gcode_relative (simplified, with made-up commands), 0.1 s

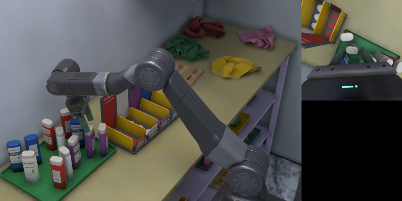R 660 66 157, -23 -13 -96, -49 87 0, 59. Base. Camera -276 1054 1212, 45 -68 -58, -83 -56 0

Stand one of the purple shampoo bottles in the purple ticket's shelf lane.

G91 G1 X-0.5 Y0.4 Z-7.3
